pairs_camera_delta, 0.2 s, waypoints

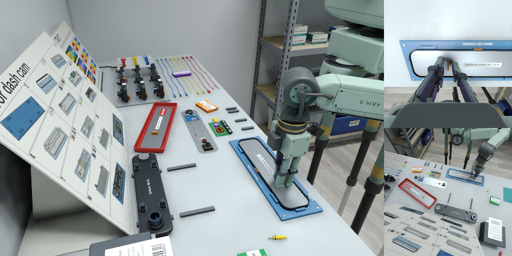R 228 124 698, 2 85 52, -24 -50 83, 18. Base. Camera 507, -2 -86 -52

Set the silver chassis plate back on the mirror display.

position x=-2 y=-13 z=-4 | base forward=+0 left=+0 turn_left=+0.0
